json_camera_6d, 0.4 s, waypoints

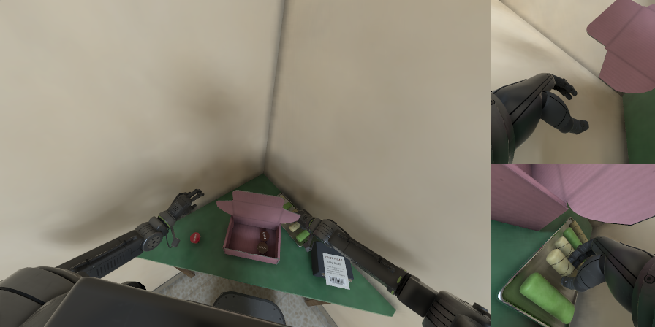R 240 273 746, 17 53 83, -56 -64 52, 23, tips 13 21 104, 20 57 105, 6 57 105, -8 33 52, -18 33 47. L -196 148 665, 36 -7 93, -48 84 25, 50, tips 13 -8 104, 20 -70 105, 6 -71 105, -8 -34 55, -18 -33 50. Base. Camera 770, 0 -68 -73
{"right": {"position": [0.240, 0.273, 0.746], "rotation": [-0.807, 0.559, -0.189, -0.565, -0.638, 0.524], "gripper": 0.023, "thumb": [0.013, 0.021, 0.104], "index": [0.020, 0.057, 0.105], "middle": [0.006, 0.057, 0.105], "ring": [-0.008, 0.033, 0.052], "little": [-0.018, 0.033, 0.047]}, "left": {"position": [-0.196, 0.148, 0.665], "rotation": [0.800, 0.537, -0.268, -0.481, 0.840, 0.249], "gripper": 0.050, "thumb": [0.013, -0.008, 0.104], "index": [0.020, -0.070, 0.105], "middle": [0.006, -0.071, 0.105], "ring": [-0.008, -0.034, 0.055], "little": [-0.018, -0.033, 0.050]}, "base": [0.000, 0.000, 0.000]}

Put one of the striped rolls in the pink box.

{"right": {"position": [0.256, 0.262, 0.683], "rotation": [-0.804, 0.523, -0.283, -0.594, -0.702, 0.393], "gripper": 0.008, "thumb": [0.013, 0.026, 0.103], "index": [0.020, 0.053, 0.104], "middle": [0.006, 0.054, 0.105], "ring": [-0.008, 0.034, 0.050], "little": [-0.018, 0.034, 0.045]}, "left": {"position": [-0.196, 0.148, 0.665], "rotation": [0.800, 0.537, -0.268, -0.481, 0.840, 0.249], "gripper": 0.050, "thumb": [0.013, -0.008, 0.104], "index": [0.020, -0.070, 0.105], "middle": [0.006, -0.071, 0.105], "ring": [-0.009, -0.034, 0.055], "little": [-0.017, -0.033, 0.049]}, "base": [0.000, 0.000, 0.000]}
